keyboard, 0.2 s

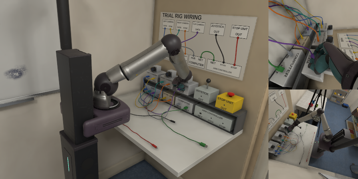R 345 521 1371, 51 74 44, -61 -4 79, 5, tips 22 33 106, 18 61 108, 7 46 62, -10 43 56, -22 42 51. Base. Camera 683, 1 36 93, 100 -4 0

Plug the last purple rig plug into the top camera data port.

> d1 w2 e3 x5
